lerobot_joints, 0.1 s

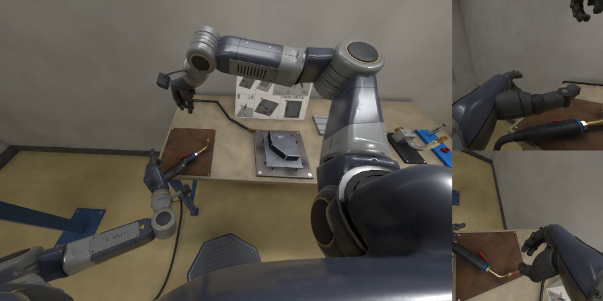R joints 26 103 -86 85 82 -63 35, 560 -16 299, 0 0 -100, 87 49 0, 20, tips 15 29 124, 24 64 125, 7 64 125, -10 40 66, -22 39 59. L joints 56 49 -136 112 -49 -85 137, 464 113 114, 74 -26 -63, -66 -49 -57, 71, tips 102 -18 85, 24 -130 110, 4 -78 125, -12 -78 122, -27 -80 109. Torso joints 662. Base. Camera 103 -21 649, 56 -17 -81, -29 -96 0
{"right_j1.pos": 25.8, "right_j2.pos": 103.1, "right_j3.pos": -85.9, "right_j4.pos": 85.3, "right_j5.pos": 82.4, "right_j6.pos": -63.5, "right_j7.pos": 34.8, "right_grip.pos": 20, "right_thumb_x.pos": 15.2, "right_thumb_y.pos": 29.4, "right_thumb_z.pos": 124.3, "right_index_x.pos": 23.6, "right_index_y.pos": 63.8, "right_index_z.pos": 125.3, "right_middle_x.pos": 6.7, "right_middle_y.pos": 64.1, "right_middle_z.pos": 125.3, "right_ring_x.pos": -9.9, "right_ring_y.pos": 40.5, "right_ring_z.pos": 65.9, "right_little_x.pos": -21.5, "right_little_y.pos": 38.5, "right_little_z.pos": 59.2, "left_j1.pos": 56.1, "left_j2.pos": 49.5, "left_j3.pos": -135.7, "left_j4.pos": 111.9, "left_j5.pos": -48.8, "left_j6.pos": -84.9, "left_j7.pos": 137.1, "left_grip.pos": 74, "left_thumb_x.pos": 102.4, "left_thumb_y.pos": -17.7, "left_thumb_z.pos": 84.7, "left_index_x.pos": 24.1, "left_index_y.pos": -129.8, "left_index_z.pos": 110.1, "left_middle_x.pos": 4.0, "left_middle_y.pos": -77.8, "left_middle_z.pos": 125.3, "left_ring_x.pos": -12.3, "left_ring_y.pos": -78.3, "left_ring_z.pos": 121.7, "left_little_x.pos": -27.3, "left_little_y.pos": -80.1, "left_little_z.pos": 109.3, "t1.pos": 662.1, "forward.pos": 0.0, "left.pos": 0.0, "turn_left.pos": 0.0}

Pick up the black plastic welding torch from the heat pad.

{"right_j1.pos": 24.7, "right_j2.pos": 101.4, "right_j3.pos": -87.6, "right_j4.pos": 84.2, "right_j5.pos": 81.4, "right_j6.pos": -63.7, "right_j7.pos": 34.9, "right_grip.pos": 28, "right_thumb_x.pos": 15.2, "right_thumb_y.pos": 25.5, "right_thumb_z.pos": 124.3, "right_index_x.pos": 23.6, "right_index_y.pos": 67.8, "right_index_z.pos": 125.3, "right_middle_x.pos": 6.7, "right_middle_y.pos": 68.1, "right_middle_z.pos": 125.3, "right_ring_x.pos": -9.9, "right_ring_y.pos": 40.5, "right_ring_z.pos": 65.4, "right_little_x.pos": -21.3, "right_little_y.pos": 38.6, "right_little_z.pos": 59.3, "left_j1.pos": 56.1, "left_j2.pos": 49.5, "left_j3.pos": -135.7, "left_j4.pos": 111.8, "left_j5.pos": -48.7, "left_j6.pos": -84.8, "left_j7.pos": 137.1, "left_grip.pos": 74, "left_thumb_x.pos": 102.4, "left_thumb_y.pos": -17.9, "left_thumb_z.pos": 84.7, "left_index_x.pos": 24.1, "left_index_y.pos": -129.8, "left_index_z.pos": 110.0, "left_middle_x.pos": 3.9, "left_middle_y.pos": -77.3, "left_middle_z.pos": 125.3, "left_ring_x.pos": -12.3, "left_ring_y.pos": -78.2, "left_ring_z.pos": 121.7, "left_little_x.pos": -27.3, "left_little_y.pos": -80.0, "left_little_z.pos": 109.4, "t1.pos": 662.1, "forward.pos": 0.0, "left.pos": 0.1, "turn_left.pos": 0.0}
